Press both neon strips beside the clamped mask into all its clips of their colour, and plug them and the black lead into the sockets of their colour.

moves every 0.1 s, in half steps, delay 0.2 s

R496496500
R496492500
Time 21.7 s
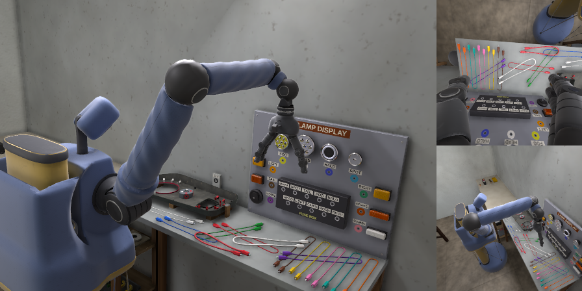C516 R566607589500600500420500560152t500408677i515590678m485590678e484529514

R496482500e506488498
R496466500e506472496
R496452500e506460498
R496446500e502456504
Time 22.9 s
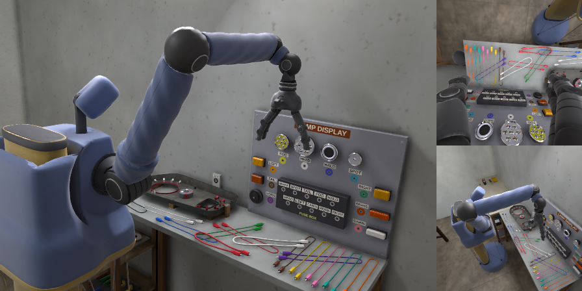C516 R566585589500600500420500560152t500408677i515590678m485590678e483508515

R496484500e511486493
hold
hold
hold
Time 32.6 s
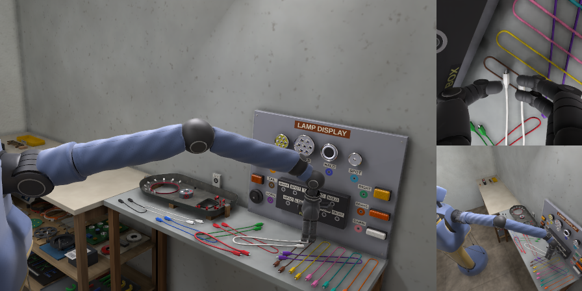C516 R604693613502599515487515402023t500477658i515522660m485522660e488580570

R481504489492492499500
R469510482488488501500
R462514477484484501500
R465520479484484501500
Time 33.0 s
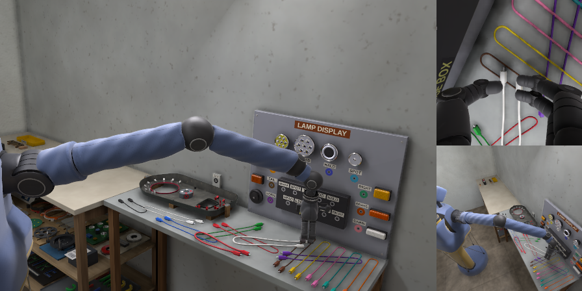C516 R602695611502599511491511401023t500477658i515522660m485522660e487578571

R473520484486488501500
R483524491492494501500
R492524493
R499516488
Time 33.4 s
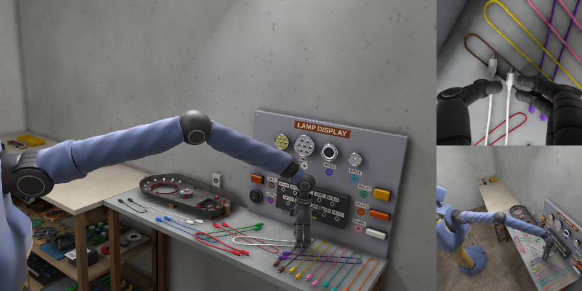C516 R595700607500600501501501400023t500477658i515522660m485522660e485574574

R499506482
R498500476
R496498474e508524495
R498496474e508526495
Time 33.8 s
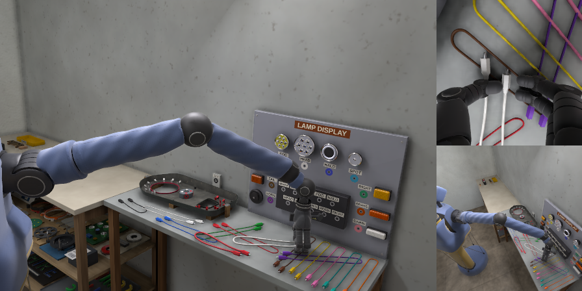C516 R595704605500600500502500400023t500476658i515522660m485522660e486575574

R500496474
R500492476
R497488482
R497478492
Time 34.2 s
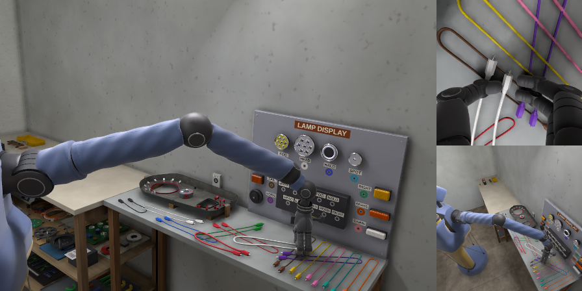C516 R595703599500600500502500400023t500476658i515522660m485522660e486575570

R498470502
R503472518502502500500
R508482533506504500500
R511492543508506499500
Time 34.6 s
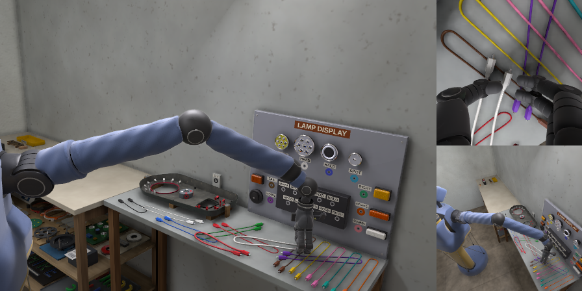C516 R595699598500600500501500400023t500476658i515522660m485522660e485572569

R513496547510508499500
R512496549510506501500
R512496549510506501500
R509498537508506499500
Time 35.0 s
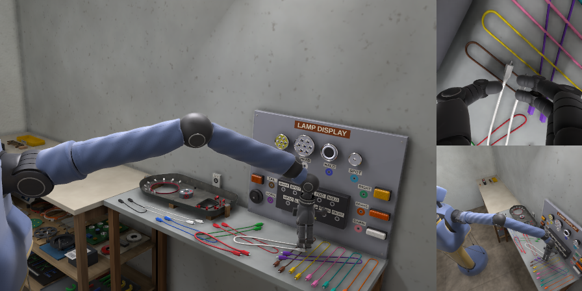C516 R599698608500600507497507400023t500476658i515522660m485522660e486575571

R504498524506504498500
hold
hold
hold
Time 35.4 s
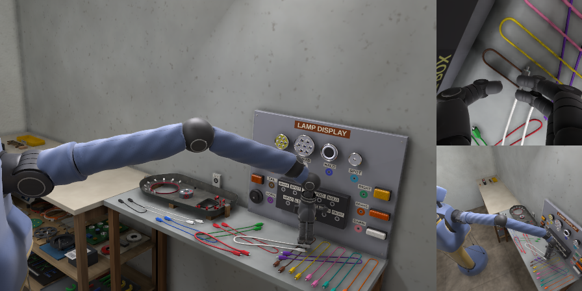C516 R601698616500599511493511401023t500476658i515522660m485522660e487580574

R498498496496506502500
R501500492488512503500
R501502490486512503500
R499502490488512501500e506554551
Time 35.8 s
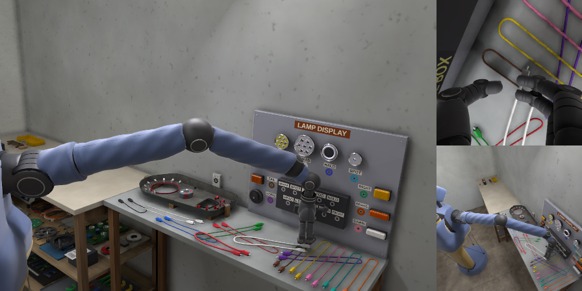C516 R601698615500600509490509401023t500476658i515522660m485522660e487580575

R499500490488512501500
R497500490488512501500
R497502488486512501500
R497506490488510501500
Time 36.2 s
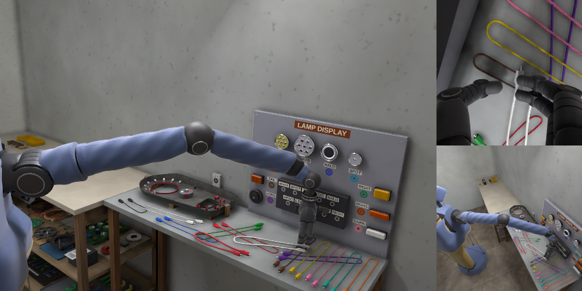C516 R602699613499600499481499402023t500476658i515522660m485522660e488585583

R497516490488510501500
R497518490492508501500
R495514492
R494506496
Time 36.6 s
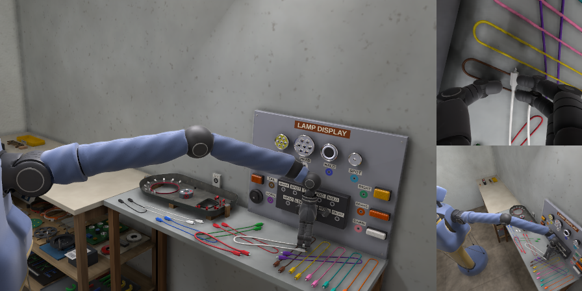C516 R602701611497599490473490404023t500476658i515522660m485522660e487591591

hold
hold
hold
R493496491t500505500i500496500m500496500
R491494487
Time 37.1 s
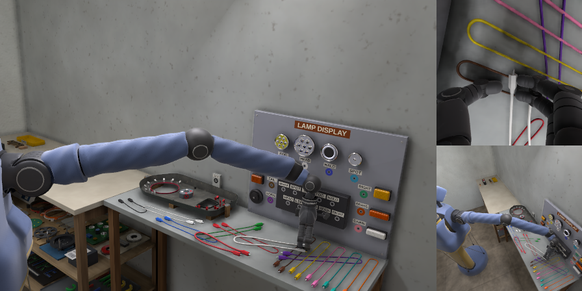C516 R602703610497599490473489404023t500476658i515522660m485522660e487593592

R491494491t500505500i500496500m500496500
Rt500503500i500495500m500496500
R494498498t500503500m500496500
Rt500503500i500496500m500496500
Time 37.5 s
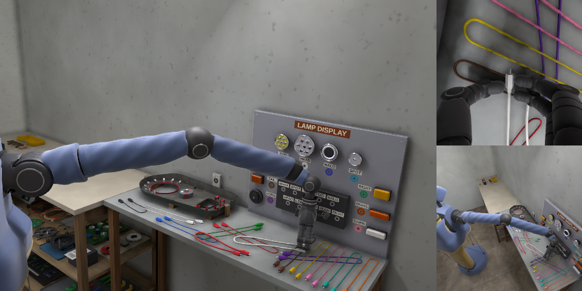C516 R601703609497599490473490404015t500481658i515519660m485518660e487592591

Rt500503500i500495500m500496500
Rt500504500m500496500
Rt500499500i500501500m500496500
Rt500500499i500499499m500501500
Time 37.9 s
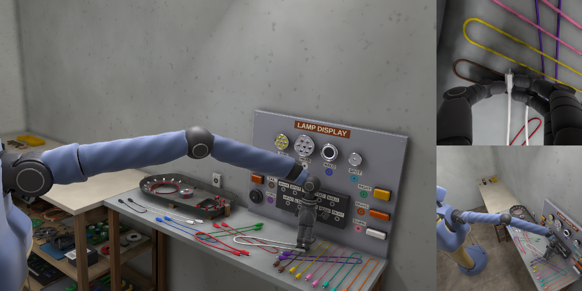C516 R601703609497599490473489404008t500484659i515514660m485514660e487591591

Rt500501499i500498499m500500499
Rt500502499
R496496498
R496492498m500499500
